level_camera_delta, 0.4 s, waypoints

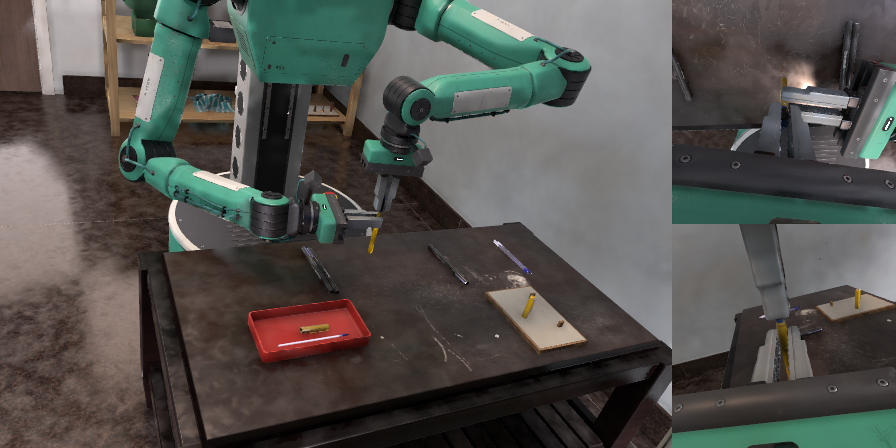R 166 530 932, 98 1 22, 22 1 -98, 9. L 174 491 933, -1 100 1, -98 -1 -18, 7. Base. Camera 641, 8 51 86, 99 -17 0

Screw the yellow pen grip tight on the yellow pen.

R499500500500500500491 L500500501500601501493 B500500500
